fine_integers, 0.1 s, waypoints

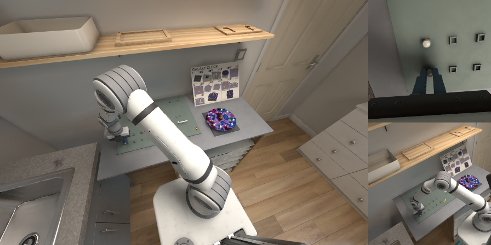R 511 324 28, 1 1 -100, -9 -100 -1, 12. Base. Head -21 50. Camera -4 122 705, 60 -23 -76, -36 -93 0
51078,32414,2820,-31331,1339,-118,1201,0,0,0,-3718,8693

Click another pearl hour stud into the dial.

51078,32414,3620,-31355,1433,-180,0,80,-2,0,-3611,8613
